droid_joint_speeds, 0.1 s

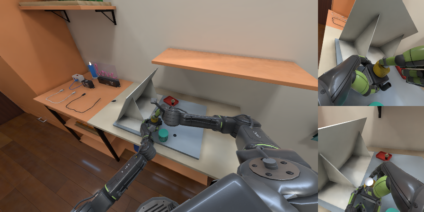R joints 43 52 -60 122 14 -78 126, 519 -201 128, 47 43 -77, 66 -75 0, 14, tips 15 25 124, 15 63 125, 7 45 63, -10 43 56, -22 41 51. L joints 27 -4 -65 81 -36 -52 140, 508 -187 56, 46 -78 -42, -86 -51 1, 60, tips 15 -11 124, 24 -86 125, 6 -85 126, -10 -43 56, -22 -42 51. Torso joints 432. Base. Head -25 42. Camera 98 -38 608, 67 -31 -67, -42 -91 0

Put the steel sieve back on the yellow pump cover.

[-0.05, -0.01, -0.02, -0.02, -0.06, 0.03, 0.02, 1.00, 0.000, 0.000, 0.000, 0.000, 0.000, 0.000, 0.000, 0.000, 0.000, 0.000, 0.000, 0.000, 0.000, 0.000, 0.000, 0.00, 0.00, 0.00, -0.01, 0.00, 0.00, 0.00, 0.52, 0.000, 0.000, 0.000, 0.000, 0.000, 0.000, 0.000, 0.000, 0.000, 0.000, 0.000, 0.000, 0.000, 0.000, 0.000, 0.000, 0.000, 0.000, 0.00, 0.00, 0.00]
